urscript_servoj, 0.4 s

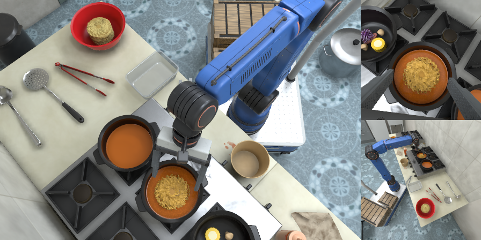R joints 44 -7 94 13 68 150, 726 -431 996, 44 -13 -89, -29 -96 0, 113. Camera 858 -416 1832, -35 -1 -94, -2 100 0
servoj([0.7706, -0.1143, 1.6416, 0.2320, 1.1872, 2.6244])
rq_move(30)

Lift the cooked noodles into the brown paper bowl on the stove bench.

servoj([0.7391, -0.0616, 1.7008, 0.1900, 1.1300, 2.6472])
rq_move(38)
